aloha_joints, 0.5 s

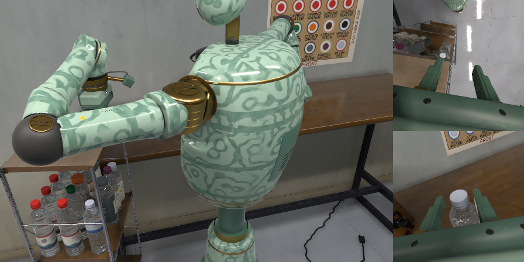R joints -28 105 -87 123 18 -132 61, 15 -670 1267, 43 -87 -24, -90 -44 1, 48. L joints 103 74 -76 140 -115 132 -132, 252 288 1429, -1 1 -100, -47 88 1, 50. Torso joints 643. Base. Camera -381 821 1839, 47 -75 -47, -85 -52 -3
[1.800, 1.300, -1.324, 2.438, -2.008, 2.307, -2.298, 0.46, -0.489, 1.836, -1.521, 2.153, 0.323, -2.295, 1.066, 0.44, 0.643, 0.000, 0.000, 0.000]

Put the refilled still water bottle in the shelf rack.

[1.800, 1.300, -1.325, 2.438, -2.008, 2.307, -2.297, 0.46, -0.510, 1.848, -1.476, 2.111, 0.279, -2.189, 1.010, 0.44, 0.643, 0.000, 0.000, 0.000]
